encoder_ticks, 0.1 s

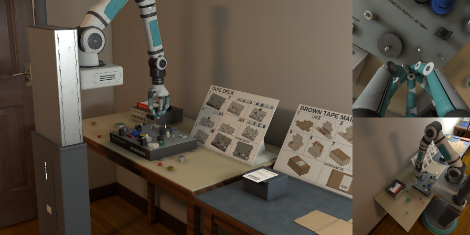R joints -2 37 130 0 13 -68, 433 15 930, 0 0 -100, 34 94 0, 11, tips 0 -13 146, 12 -5 146, 8 11 147, -8 11 146, -12 -4 146. Torso joints 843. Base. Camera -816 -1682 1484, 60 75 -26, 78 -63 0
2024,2471,3527,2054,2196,1271,11,0,-13,146,12,-5,146,8,11,147,-8,11,146,-12,-4,146,843,0,0,2048

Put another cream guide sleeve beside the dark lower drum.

2024,2459,3577,2052,2158,1261,0,0,-5,142,1,-1,140,1,0,140,-1,0,139,0,1,139,843,0,0,2048
